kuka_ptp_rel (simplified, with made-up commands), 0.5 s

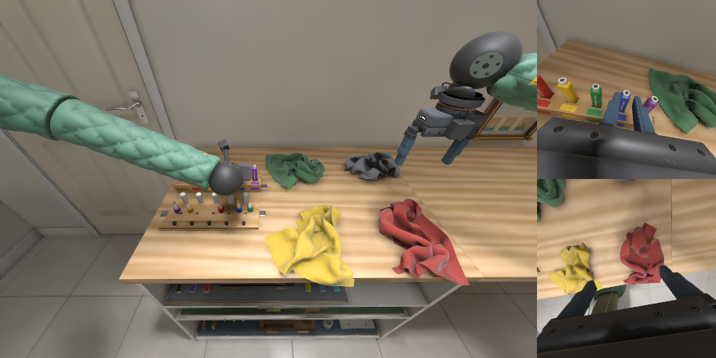R joints 104 78 -84 130 -75 103 -127, 536 -399 260, 0 0 -100, 0 -100 0, 110. L joints 110 36 -125 133 23 -78 -66, 711 86 116, 87 -3 -48, -3 -100 0, 22. Torso joints 564. Base. Camera 146 -5 533, 77 -2 -64, -3 -100 0

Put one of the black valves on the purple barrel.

L: PTP_REL {A1 4.22, A2 0.59, A3 3.95, A4 1.39, A5 27.08, A6 5.81, A7 -8.51}
